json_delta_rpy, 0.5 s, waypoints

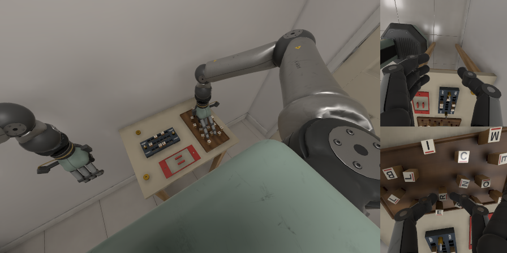R 479 -337 848, -6 0 -100, -100 7 6, 21, tips 0 -20 145, 23 103 129, 0 18 147, -23 102 129. L 472 199 948, 0 0 -100, 100 0 0, 52, tips 0 35 145, 23 -34 147, 0 -34 147, -23 -34 147. Base. Head -31 56. Camera 117 -38 1500, 48 -29 -83, -52 -85 0

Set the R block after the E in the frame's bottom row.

{"right": {"position": {"x": -0.3, "y": -0.1, "z": -2.3}, "rotation": {"roll": 0.0, "pitch": -0.1, "yaw": 0.0}, "grip": 0.10, "thumb": {"thumb_x": 0.0, "thumb_y": 4.0, "thumb_z": 0.0}, "index": {"index_x": 0.0, "index_y": 0.3, "index_z": -0.3}, "middle": {"middle_x": 0.0, "middle_y": -5.0, "middle_z": 0.0}, "ring": {"ring_x": 0.0, "ring_y": -0.3, "ring_z": 0.3}}, "left": {"position": {"x": -0.1, "y": 0.2, "z": 0.0}, "thumb": {"thumb_x": 0.0, "thumb_y": -0.7, "thumb_z": 0.2}, "index": {"index_x": 0.0, "index_y": -0.1, "index_z": -0.1}, "middle": {"middle_x": 0.0, "middle_y": -0.1, "middle_z": -0.1}, "ring": {"ring_x": 0.0, "ring_y": -0.1, "ring_z": -0.1}}, "base": {"forward": 0.0, "left": 0.1, "turn_left": 0.0}}
